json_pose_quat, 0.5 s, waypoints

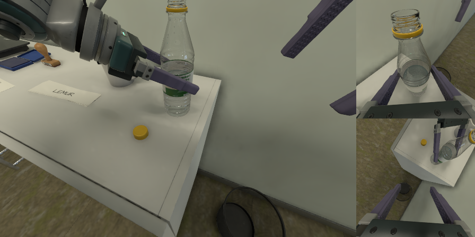R 348 -52 168, 1 28 -96, 90 41 13, 80. L 411 120 87, 58 -60 -56, -72 -69 0, 80. Camera 173 31 231, 63 26 -73, 39 -92 0
{"right": {"position": [0.348, -0.052, 0.168], "rotation": [0.074, -0.528, -0.837, -0.122], "gripper": 0.080}, "left": {"position": [0.411, 0.120, 0.087], "rotation": [0.184, 0.811, -0.346, 0.434], "gripper": 0.080}}

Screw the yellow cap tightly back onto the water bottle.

{"right": {"position": [0.347, -0.047, 0.163], "rotation": [0.080, -0.543, -0.825, -0.138]}, "left": {"position": [0.384, 0.149, 0.096], "rotation": [0.168, 0.827, -0.354, 0.403]}}
